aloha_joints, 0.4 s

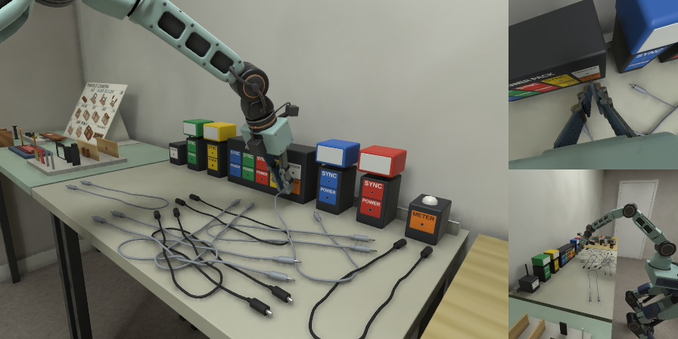R joints 0 43 -15 80 28 32 -30, 740 -97 56, 48 0 -88, 1 -100 0, 11. Torso joints 222. Base. Camera 115 -565 312, 71 65 -27, 68 -74 2
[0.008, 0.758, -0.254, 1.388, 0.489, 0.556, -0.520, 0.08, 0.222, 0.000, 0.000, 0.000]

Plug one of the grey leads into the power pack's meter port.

[-0.014, 0.802, -0.293, 1.318, 0.519, 0.592, -0.519, 0.00, 0.222, 0.000, 0.000, 0.000]
